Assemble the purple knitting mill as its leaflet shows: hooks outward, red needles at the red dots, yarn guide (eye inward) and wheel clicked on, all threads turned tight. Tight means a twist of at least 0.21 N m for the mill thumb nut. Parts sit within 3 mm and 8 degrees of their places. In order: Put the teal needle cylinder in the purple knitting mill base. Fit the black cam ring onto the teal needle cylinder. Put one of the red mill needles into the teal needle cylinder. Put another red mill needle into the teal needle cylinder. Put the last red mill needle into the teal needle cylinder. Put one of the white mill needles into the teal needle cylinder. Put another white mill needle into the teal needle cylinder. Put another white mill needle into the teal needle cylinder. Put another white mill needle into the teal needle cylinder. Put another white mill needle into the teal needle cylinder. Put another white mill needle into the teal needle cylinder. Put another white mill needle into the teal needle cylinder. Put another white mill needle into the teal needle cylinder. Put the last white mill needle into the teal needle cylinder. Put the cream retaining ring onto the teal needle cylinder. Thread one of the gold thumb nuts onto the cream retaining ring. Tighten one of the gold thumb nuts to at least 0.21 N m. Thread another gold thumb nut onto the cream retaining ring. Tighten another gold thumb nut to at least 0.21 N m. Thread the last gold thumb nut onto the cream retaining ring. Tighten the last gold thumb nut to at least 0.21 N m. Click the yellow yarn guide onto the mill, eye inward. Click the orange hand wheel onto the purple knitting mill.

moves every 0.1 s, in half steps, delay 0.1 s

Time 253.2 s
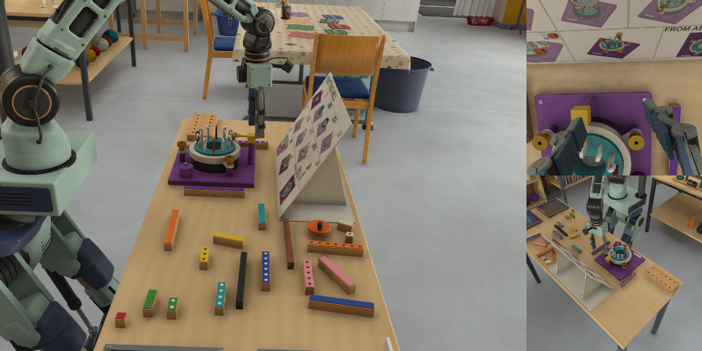C528 R503632571503600507531505405072e437520524

R524510400507466495500
R524512402505466495500
R528512401505466495500
R530512401505466493500
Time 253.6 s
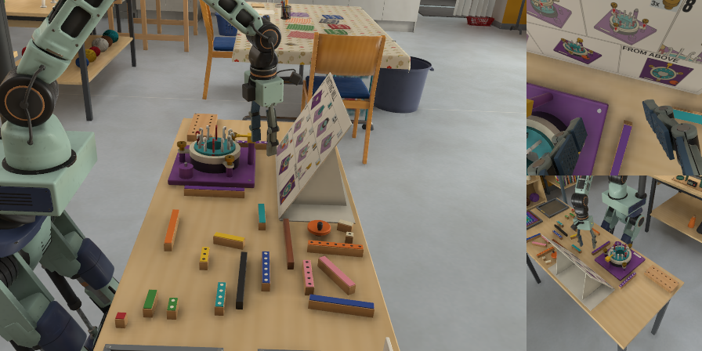C528 R509634550506599512554507416072e438518511

R532512401505466493500
R534512405505466493500
R538512406505466493500
R544512405505466491500
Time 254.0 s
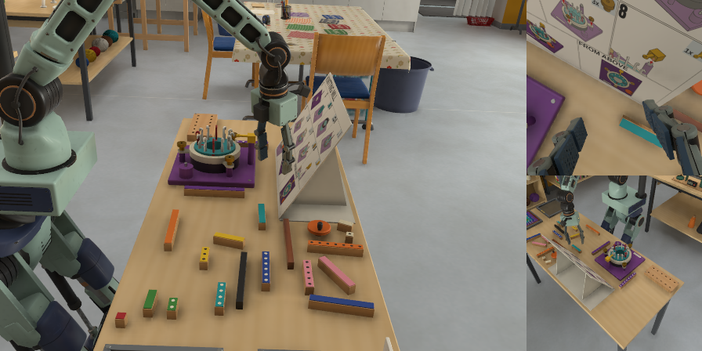C528 R516637529508598518574506433072e441519497

R545512409503468490500
R545514411503468490500
R548520419503470490500
R555530430503472490500
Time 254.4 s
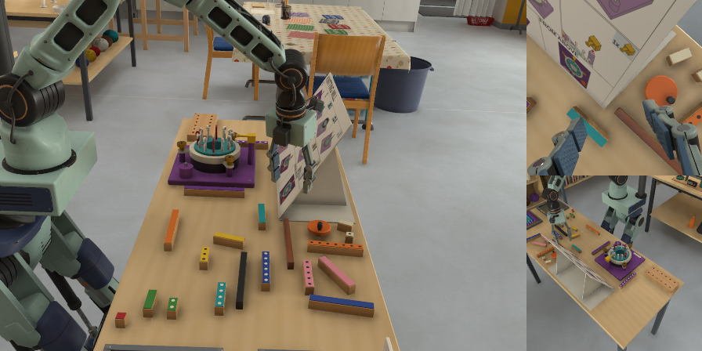C528 R527640509510597523588502453072e447526483

R558544457503480492500
R556556489
R549558508498498498500
R539548515498500498500
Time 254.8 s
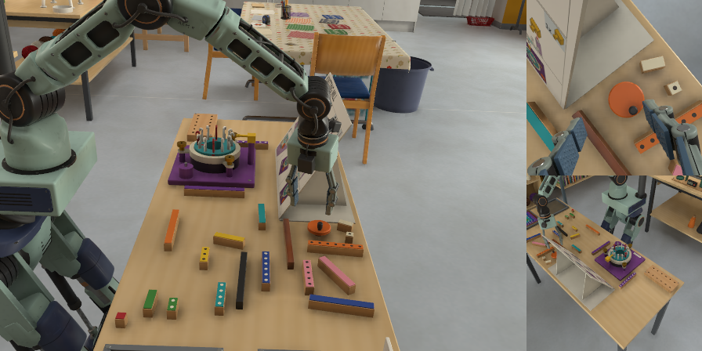C528 R538651504510596525592500462072e457539479

R525530511
R509512505
R502502500
hold
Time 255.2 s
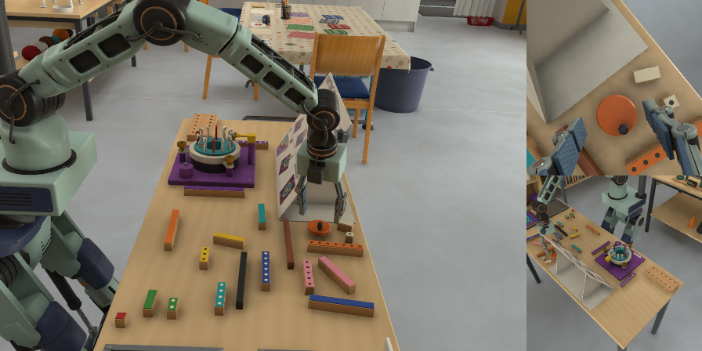C528 R542655506511596525592500462072e460542480

hold
R500518500
R500534500
R500540500
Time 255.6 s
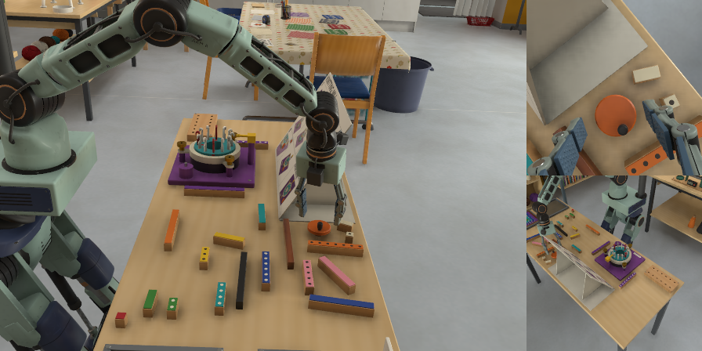C528 R542658506511596525592500462072e461544479

R502536500
R500524500
hold
hold
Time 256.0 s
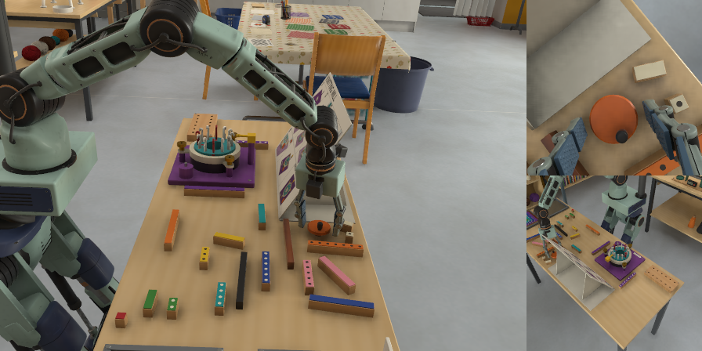C528 R542663506511596525592500462072e462547479

R500498500500500500460
R500500500500500500460
R500500500500500500460
R500500500500500500460
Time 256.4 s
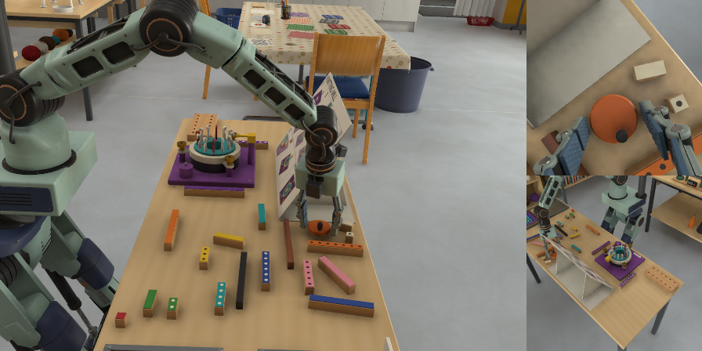C528 R542663506511596525592499462055e462547479

R500500500500500500460
R500500500500500500490
R500500500500500500490
R500500500500500500490
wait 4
R498478500
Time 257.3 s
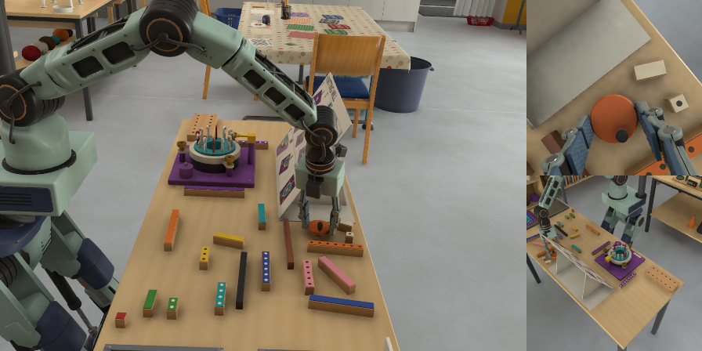C528 R542663506511596525592500462054e462547479

R492454499
R468434494
R440430495
R424442515
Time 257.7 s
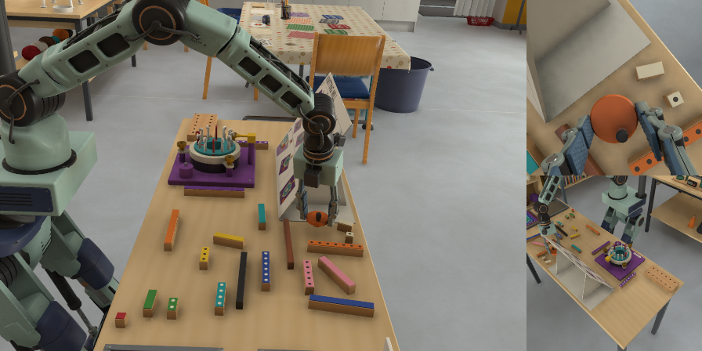C528 R537653505512596524592499461054e454536478

R415462540
R412478558500496502500
R416486564
R417490567
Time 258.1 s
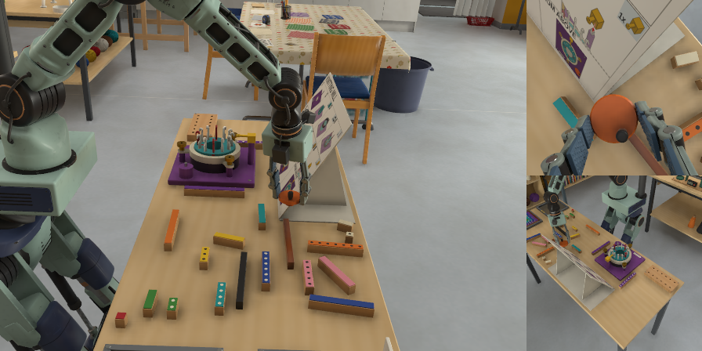C528 R519645514512596524593498463054e443522483

R417490567502498502500
R415488568
R415488568500498502500
R417488567500498502500
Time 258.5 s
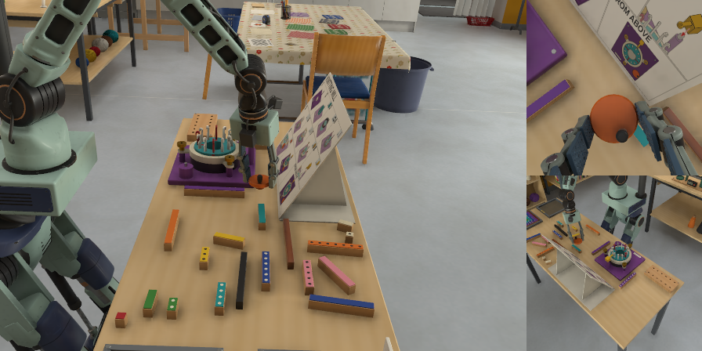C528 R501643528511596525593499463054e433514490

R419490567502496502500
R417490567
R417490567
R415488566500498500500
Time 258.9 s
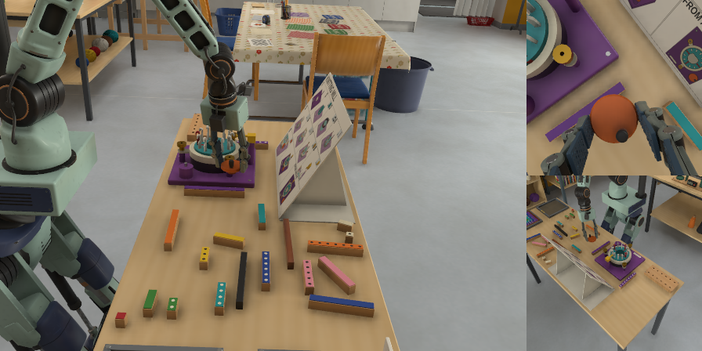C528 R483641543510596525594499465054e423508497

R418488565
R420490565500498502500
R420496565
R426512560502496502500
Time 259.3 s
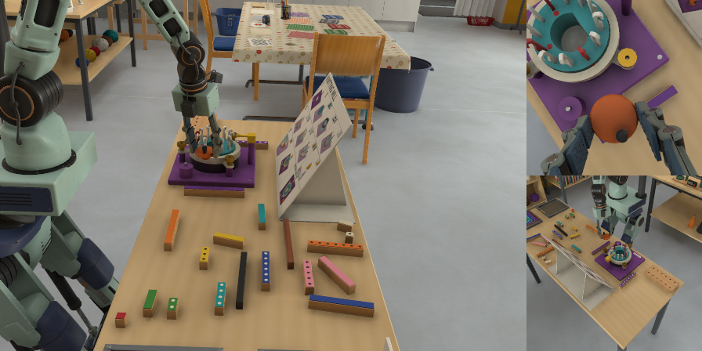C528 R465639557510596525594499466054e413504504

R440530549
R466544528
R489544509
R500526500
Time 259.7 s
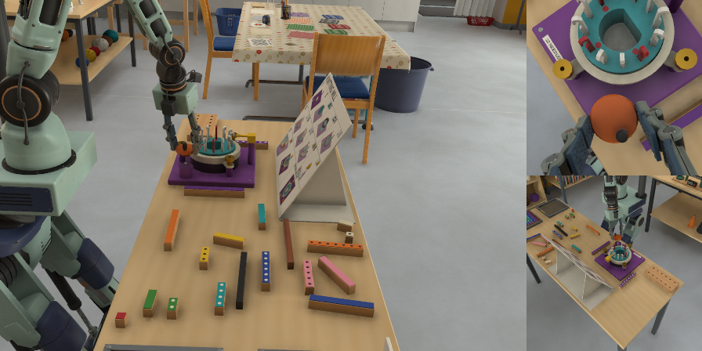C528 R454646566509596526595500468054e418506509

hold
R500500500
hold
hold
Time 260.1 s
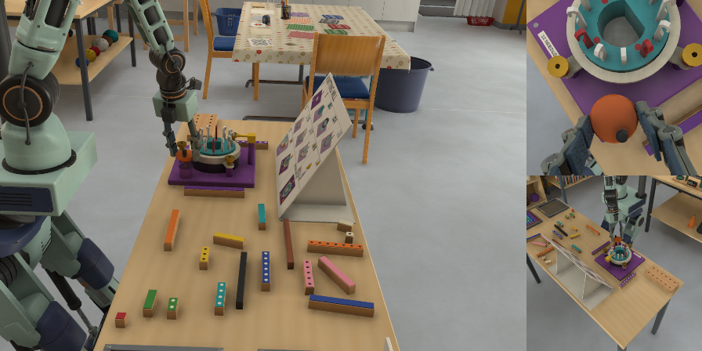C528 R454648566509596526595500467054e419507510

R500502500
R502506502
R502508502
R500508500
